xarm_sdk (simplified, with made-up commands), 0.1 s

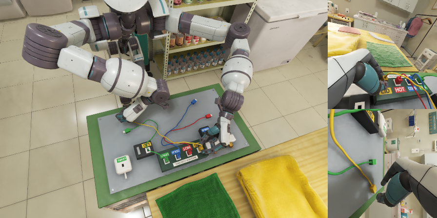R 587 -179 54, -58 -45 -68, 60 -80 1, 14, tips 21 34 153, 23 82 155, 9 54 93. L 901 123 65, 1 -74 -67, -100 -1 -1, 2, tips 24 -43 153, 24 -75 154, 9 -55 79. Base. Camera 1080 -190 840, -48 24 -85, 37 93 5
right.set_servo_cartesian([586.6, -178.6, 53.7, 179.5, 47.3, 36.6])
right.set_gripper_position(99)
right.move_thumb(21.0, 34.0, 153.1)
right.move_index(22.9, 82.1, 154.7)
right.move_middle(8.7, 54.4, 92.9)
left.set_servo_cartesian([901.3, 123.3, 64.5, -179.0, -47.7, -90.4])
left.set_gripper_position(14)
left.move_thumb(23.9, -42.7, 152.6)
left.move_index(23.8, -74.8, 154.2)
left.move_middle(8.9, -55.5, 79.3)
base.move(0.0, 0.0, 0.0)

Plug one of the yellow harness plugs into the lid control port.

right.set_servo_cartesian([588.4, -178.4, 52.7, 179.6, 47.4, 36.7])
right.set_gripper_position(98)
right.move_thumb(21.0, 34.1, 153.1)
right.move_index(22.5, 81.9, 154.7)
right.move_middle(8.4, 54.0, 92.7)
left.set_servo_cartesian([901.3, 121.5, 44.3, -179.9, -46.7, -89.7])
left.set_gripper_position(0)
left.move_thumb(24.9, -68.7, 142.6)
left.move_index(28.8, -48.8, 144.2)
left.move_middle(8.9, -55.3, 78.9)
base.move(0.1, 0.0, 0.0)
